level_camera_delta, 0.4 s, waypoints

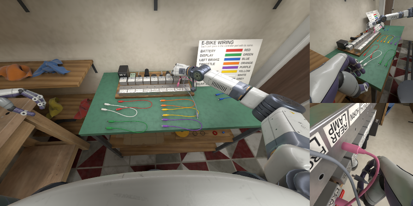R 161 449 637, 8 50 86, -100 0 9, 1, tips 19 35 105, 19 57 108, 7 46 62, -10 44 55, -22 43 50. L -495 357 241, 50 84 -22, -61 15 -78, 24, tips 15 -28 124, 21 -66 125, 4 -66 125, -12 -67 122, -27 -69 109. Base. Camera 540, 0 79 61, 100 0 0

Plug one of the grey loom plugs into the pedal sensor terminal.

R500502503501500502499t501506497i501493496m500499501r500500501l500500501 L500500500500499501499t500500500i500500499m500501500r500500500l500500500 B500500500
